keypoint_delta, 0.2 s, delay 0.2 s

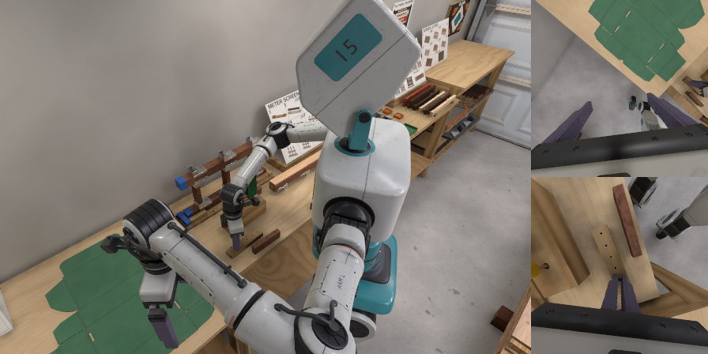R -116 984 776, 0 100 0, 25 0 -97, 8. L -184 637 339, 0 100 0, -2 0 100, 128. Base. Camera 1020, 0 64 77, 100 1 0

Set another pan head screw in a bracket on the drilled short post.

R500478500502499492498499508 L500500500 B500500500
